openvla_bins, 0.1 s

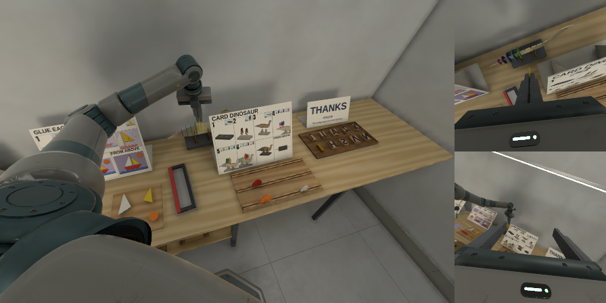R 477 37 137, -53 -59 60, 82 -54 19, 128. L -128 -150 815, -1 45 89, 100 -7 5, 2. Base. Head 27 49. Camera 776, 0 -65 -76

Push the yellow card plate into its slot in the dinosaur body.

128 128 128 128 128 128 255 125 119 140 127 122 121 1 128 128 128 128 128
